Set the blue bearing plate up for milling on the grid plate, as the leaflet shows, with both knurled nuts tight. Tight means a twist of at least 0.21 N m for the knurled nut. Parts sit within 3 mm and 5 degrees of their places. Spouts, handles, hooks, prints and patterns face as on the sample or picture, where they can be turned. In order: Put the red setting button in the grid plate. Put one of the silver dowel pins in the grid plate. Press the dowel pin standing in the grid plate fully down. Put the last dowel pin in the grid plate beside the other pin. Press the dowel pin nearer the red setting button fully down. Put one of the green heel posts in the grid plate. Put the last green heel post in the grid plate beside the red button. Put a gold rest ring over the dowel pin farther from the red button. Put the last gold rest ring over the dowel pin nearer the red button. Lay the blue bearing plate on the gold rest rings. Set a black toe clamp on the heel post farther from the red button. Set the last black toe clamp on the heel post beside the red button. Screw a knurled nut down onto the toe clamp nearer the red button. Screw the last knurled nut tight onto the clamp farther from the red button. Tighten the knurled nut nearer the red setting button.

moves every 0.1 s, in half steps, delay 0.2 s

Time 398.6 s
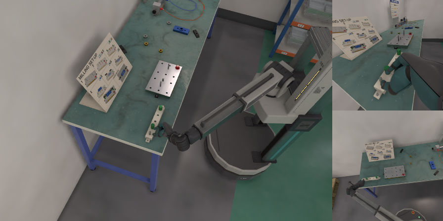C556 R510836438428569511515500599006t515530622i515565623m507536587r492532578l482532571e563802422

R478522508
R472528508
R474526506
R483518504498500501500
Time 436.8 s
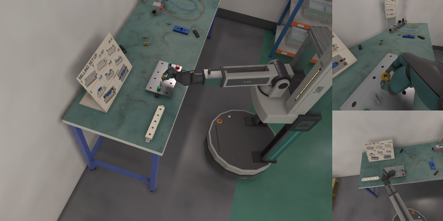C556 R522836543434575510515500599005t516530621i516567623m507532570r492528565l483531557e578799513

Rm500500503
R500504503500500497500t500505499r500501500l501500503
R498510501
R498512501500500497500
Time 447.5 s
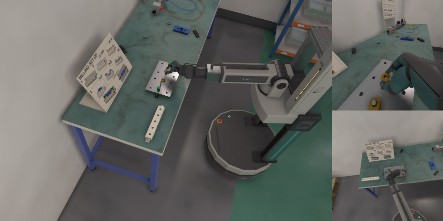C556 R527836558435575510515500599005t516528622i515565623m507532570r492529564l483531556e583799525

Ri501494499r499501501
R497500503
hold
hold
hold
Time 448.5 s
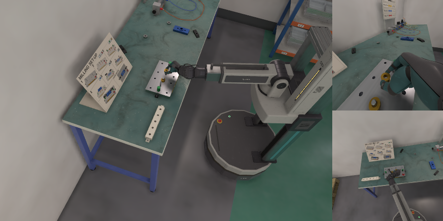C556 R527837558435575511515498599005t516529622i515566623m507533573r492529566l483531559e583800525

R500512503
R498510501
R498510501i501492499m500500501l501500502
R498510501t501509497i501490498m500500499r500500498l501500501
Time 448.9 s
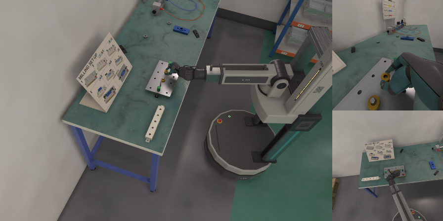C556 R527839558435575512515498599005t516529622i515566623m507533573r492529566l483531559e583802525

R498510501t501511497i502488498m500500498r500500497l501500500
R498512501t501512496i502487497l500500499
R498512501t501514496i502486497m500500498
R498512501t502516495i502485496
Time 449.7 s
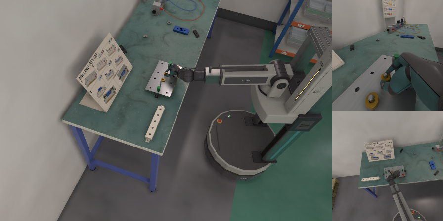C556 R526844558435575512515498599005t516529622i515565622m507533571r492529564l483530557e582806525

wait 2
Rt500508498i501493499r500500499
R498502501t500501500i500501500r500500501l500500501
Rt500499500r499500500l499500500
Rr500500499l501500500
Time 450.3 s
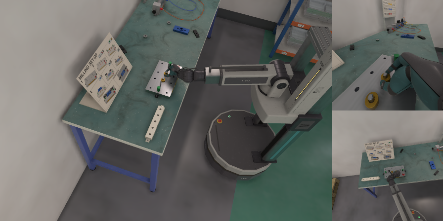C556 R527844558435575512515498599005t517529622i515565623m507533570r492529564l483530557e582806525

Rt500499500i500501500r500500499l501500500
Rt500499500l501500500
Rt500495500i500505500m500500501r500500501l500500501
Rt499490500i500509500m500502505r500500503l500501505
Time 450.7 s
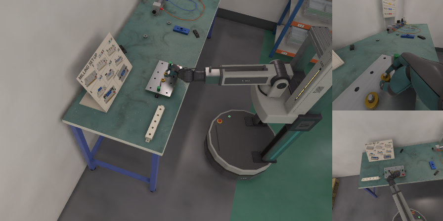C556 R527844558435575512515498599008t517527622i515567623m507533570r492529564l483530557e583806525

Rt498489500i500507500m499501510r500499506l500500507
Rt497491500m499500509r499501509l500501509
Rt496494500m499502509l500501504
R499494498t496493500i500503500m500502507r499502505l500501502
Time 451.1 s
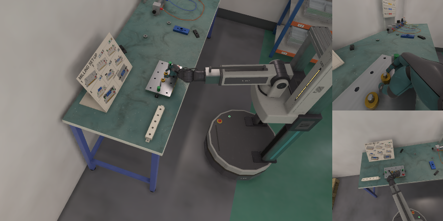C556 R527844558435575512515498599020t517519622i515575623m507534577r493529569l482530562e582806525

R499480498t496490500i500506500m500502504r500501503l500501502
R506464492502500499500t499491500i500509500m500501503r500501503l500501505
R522456473500502497500t501493500i500510499m500501502l500501505
R545458473499504493500t502498500
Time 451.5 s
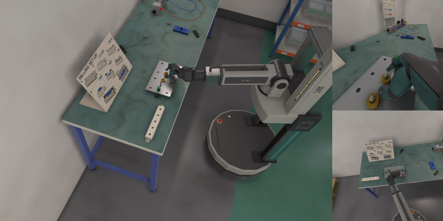C556 R527841557435575512515498599032t513510622i515579623m506536585r492531576l482532566e583805524

R568468490498504491500
R571480529498504491500
R556492576498504491500
R538498607498504491500
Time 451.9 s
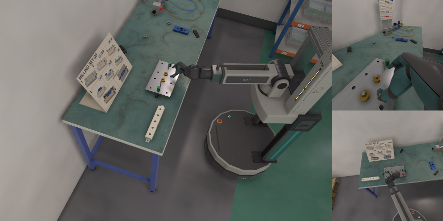C556 R539833554439578513517498598040t515507622i515588622m506536587r492531578l482532570e590796521

R530500616498506491500
R529502617498506491500
R527502619498506491500
R524502618498506491500
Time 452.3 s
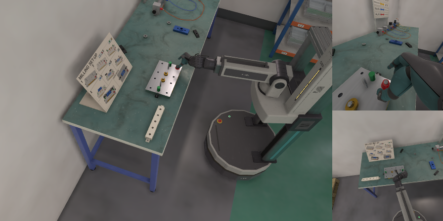C556 R548832580445583513521499598040t515507622i515588622m506536587r492531578l482532570e598793542

R521502618499504490500
R519504618499504490500
R516504618499506493500
R514504619499506493500
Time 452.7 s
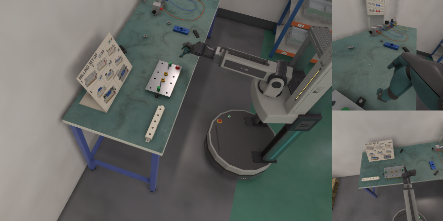C556 R553833603451586512523499597040t515507622i515588622m506536587r492531578l482532570e598792558

R514506619498506491500
R513506620498506491500
R510506620499506490500
R509506618499506490500
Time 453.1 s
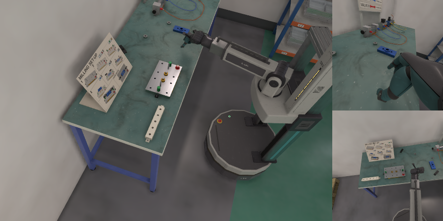C556 R557834629457589512527500596040t515507622i515588622m506536587r492531578l482532570e597791580

R509508618499506493500
R507510617499506493500
R505512611498504491500
R505512598499504493500
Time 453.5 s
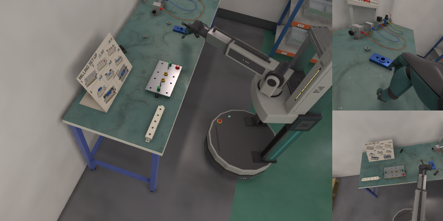C556 R560836655463592512530500595040t515507622i515588622m506536587r492531578l482532570e594791603

R502512582499504496500
R499514564499504496500
R496516545
R495514525
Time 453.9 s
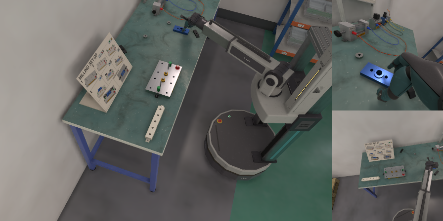C556 R561839675468594511533501594040t515507622i515588622m506536587r492531578l482532570e591792624

R498508510
R498502501
hold
hold
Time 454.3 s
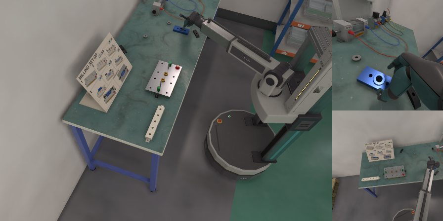C556 R561841680468594511534500594040t515507622i515588622m506536587r492531578l482532570e589794630

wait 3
R497498497
hold
R499500498
hold
R497504500
R490520501
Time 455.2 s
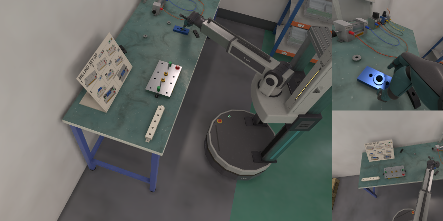C556 R561841680468594511534500594040t515507622i515588622m506536587r492531578l482532570e589794630

R483538504
R481540506
R484532503
R492518499
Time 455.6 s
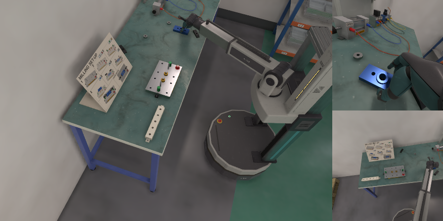C556 R559847681469594511534500594040t515507622i515588622m506536587r492531578l482532570e587798630

hold
hold
hold
R497500500t500503500i500497500
Rt500506500i500493500
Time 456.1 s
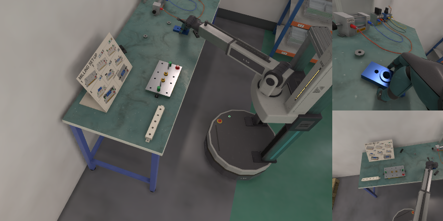C556 R557850681468594511534500594040t515507622i515588622m506536587r492531578l482532570e585802631

R497502500t500509500i500491500
Rt500509500i500490500
Ri500489500
Rt500497500i500495500
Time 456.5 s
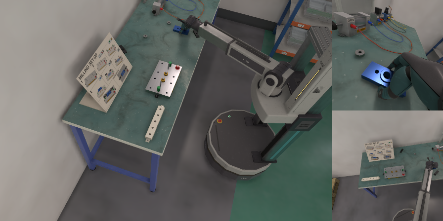C556 R557850681468594511534500594030t515514622i515581623m506536587r492531578l482532570e585802631

Rt501506499i501488499m500499497r500499497l501500498
R499500498t501516497i502481498m500498496r500499496l501499496
Rt501520497i502480498m500498496r500499496l502499496
Rt501522495i502477496m500498496r500499496l502499496
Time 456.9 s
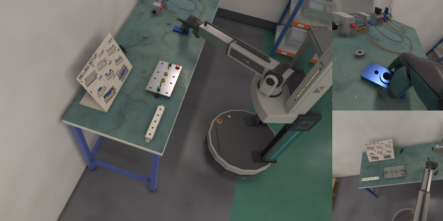C556 R557850681468594511534500594029t516512622i515576623m506536585r492531577l482532569e585802631

Rt501522495m500498496r500499496l501500496
Rm500499496r500499496l501499496
R499498498t501521496m500499496r500499496l501499496
R499492498i503476496m500499496r500499496l501500496
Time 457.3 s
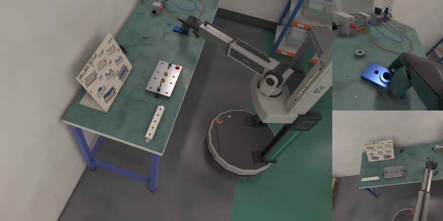C556 R557850681468594511534500594026t516514622i515576623m506533580r492530572l483531563e585802631

R499480498500498500500m500499496r500499496l500500497
R498452494500490500500t501522495i503477496m500499496r500499496
R497426487500480500500m500499496r500500496l500500498
R493410470500474500500
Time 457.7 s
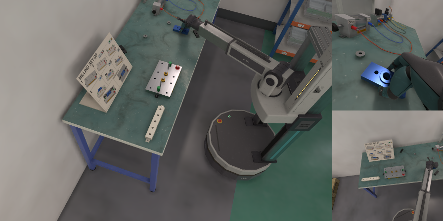C556 R557847681468594511532500595026t515513622i515576623m507532575r492528568l484531559e585801631

R488406452500470500500t501521495m500500497r500500497
R483414436500470500500
R478426424500470500500
R476438416500470500500
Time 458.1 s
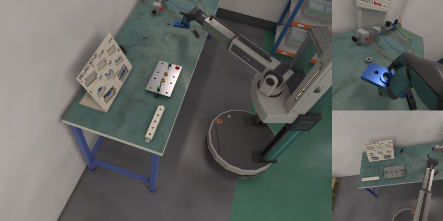C556 R555828673467594504512500599025t515514622i515576623m507532571r492528565l483531557e590785627

R476448410500470500500
R472456405500470500500
R471462404498470501500
R471470401498468501500
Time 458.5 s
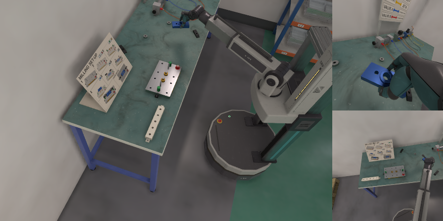C556 R550815654467594497489500599025t514514622i515576623m507532571r492528565l483531556e592773614

R472476398500468500500
R470482397499470498500
R470486397497470500500
R470490397498470501500
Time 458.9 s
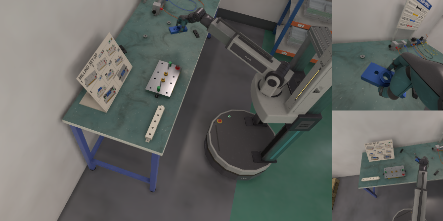C556 R544809631469594489466500594025t514514622i515576623m507532571r492528565l483531556e593768600

R470494397498470501500t503521495m500501499r500501498
R469498398497468500500
R469504398497468500500
R469508398497470500500
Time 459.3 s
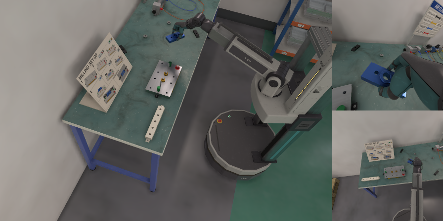C556 R538807608472594482446500584025t515514622i515576623m507532570r492528564l483531556e592766586

R470514397500470500500
R469520398500470500500
R470524400497470500500
R470532402497468500500
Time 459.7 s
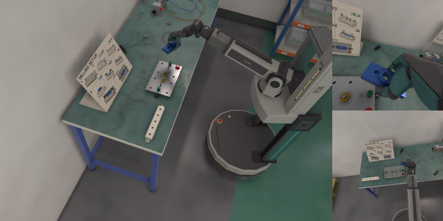C556 R532809585477594476428500569026t515514622i515576623m507533570r492529564l483531556e589768573

R472540405497468500500
R473550413497470500500
R475558421498472501500
R481564440500474500500
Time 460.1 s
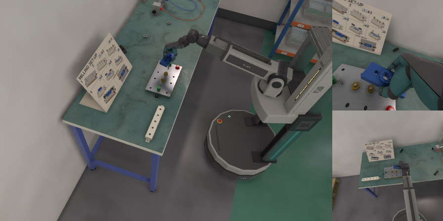C556 R526817564484594471413501550026t515514622i515576623m507533570r492529564l483531556e584773562

R486564459499478498500
R492554478497488500500
R495540491498494501500
R499522498
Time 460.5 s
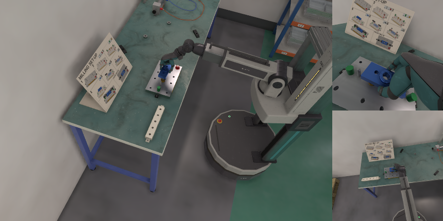C556 R523831552490594468406501534026t516514622i515576623m507533570r492529564l483531556e580784556

hold
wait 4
R500500503
hold
hold
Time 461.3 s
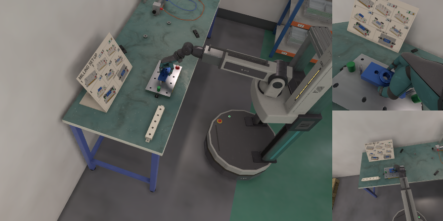C556 R523835551490594467405501532026t516514622i515576623m507533570r492529564l483531556e579789556

hold
R500500500
R500504500502498499500
R500506500
R498508501
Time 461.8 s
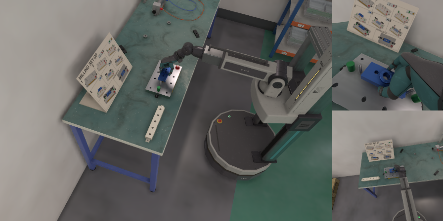C556 R523835551490594467405501532026t516514622i515576623m507533570r492529564l483531556e580790556

R498508501
R500506500
R501508502
R500508503
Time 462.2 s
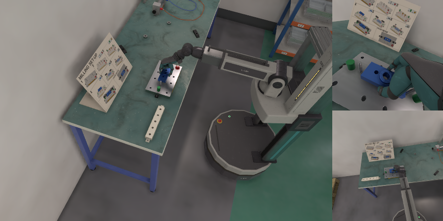C556 R523837551490594468405501531026t516514622i516576623m507533570r492529564l483531556e579791556

R498508501
R498508501t500521495
hold
R500500500
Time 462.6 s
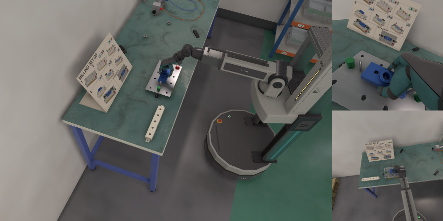C556 R523839551491594468405501531026t516514622i515576623m507533570r492529564l483531556e579793556

hold
hold
R498502501t501516497i502482498
R498504501t500505500i500494500r500500499
